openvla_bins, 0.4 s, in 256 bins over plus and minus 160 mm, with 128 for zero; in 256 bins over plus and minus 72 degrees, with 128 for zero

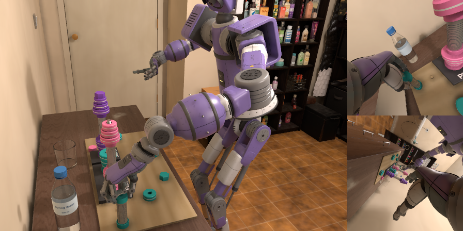R -173 -213 1571, -80 36 -48, 59 35 -72, 96, tips 15 -12 123, 21 106 124, 4 106 125, -13 107 122. L -146 225 840, -2 91 42, 94 -12 31, 27, tips 15 -26 124, 24 -68 125, 6 -68 125, -10 -40 64. Base. Camera 677, 3 -91 -42

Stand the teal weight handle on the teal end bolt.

128 128 128 128 128 128 255 128 128 128 128 128 128 128 128 128 128 128 128 128 123 126 128 128 128 33 128 126 127 127 131 127 128 130 127 128 128 124 128 128 128
